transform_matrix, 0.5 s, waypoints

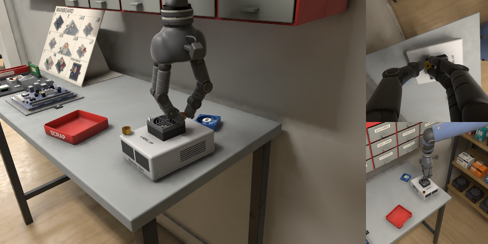R 658 -597 875, 1 1 -100, -70 72 0, 6, tips 0 -17 177, 15 12 179, -15 11 178. Base. Camera 96 -845 1140, 83 36 -43, 38 -92 -5
matrix: -0.718 -0.696 0.006 0.658 -0.696 0.718 0.006 -0.597 -0.008 0.000 -1.000 0.875; gripper: 0.006; thumb: 0.000 -0.017 0.177; index: 0.015 0.012 0.179; middle: -0.015 0.011 0.178
base: 0.000 0.000 0.000

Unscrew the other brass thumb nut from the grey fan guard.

matrix: 0.210 -0.978 0.011 0.659 -0.978 -0.210 0.008 -0.594 -0.005 -0.013 -1.000 0.874; gripper: 0.000; thumb: 0.000 -0.005 0.173; index: 0.015 0.003 0.175; middle: -0.015 0.009 0.178
